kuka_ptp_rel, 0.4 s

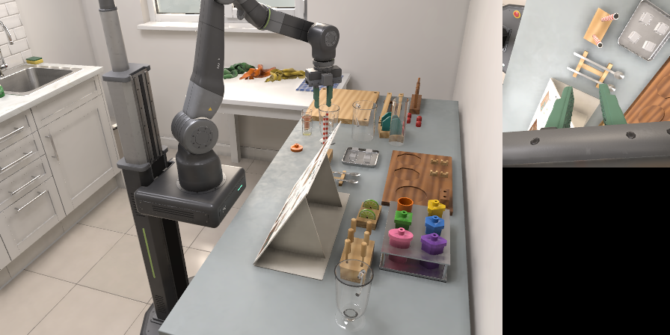R joints -50 24 89 0 67 107, 395 299 1116, 0 0 -100, 84 54 0, 31. Torso joints 532. Base. Camera 705 -1079 1685, -34 80 -50, 93 36 -6

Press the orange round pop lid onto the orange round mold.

PTP_REL {A1 -10.51, A2 4.04, A3 2.14, A4 -0.17, A5 -6.22, A6 9.84}
